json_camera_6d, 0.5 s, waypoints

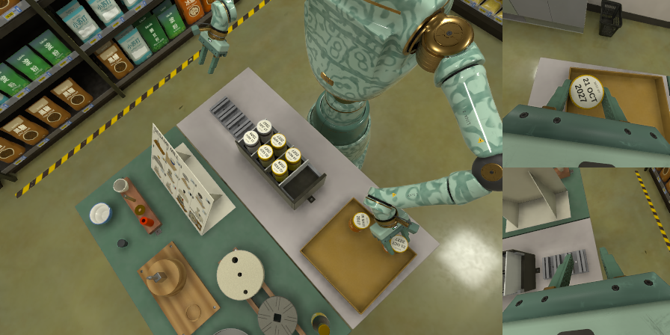R -170 -385 1174, -38 66 65, -64 -69 33, 50. L 474 248 998, 49 73 48, -81 59 -7, 55. Base. Camera 1173, -13 -32 -94
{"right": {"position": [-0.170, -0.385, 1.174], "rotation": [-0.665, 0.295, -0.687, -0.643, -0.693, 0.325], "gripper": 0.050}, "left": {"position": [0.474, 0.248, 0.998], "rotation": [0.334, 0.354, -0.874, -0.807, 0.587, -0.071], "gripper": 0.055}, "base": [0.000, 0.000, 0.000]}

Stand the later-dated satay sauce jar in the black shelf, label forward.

{"right": {"position": [-0.170, -0.385, 1.174], "rotation": [-0.665, 0.294, -0.687, -0.643, -0.693, 0.326], "gripper": 0.050}, "left": {"position": [0.443, 0.208, 0.917], "rotation": [0.275, 0.394, -0.877, -0.860, 0.509, -0.041], "gripper": 0.047}, "base": [0.000, 0.000, 0.000]}
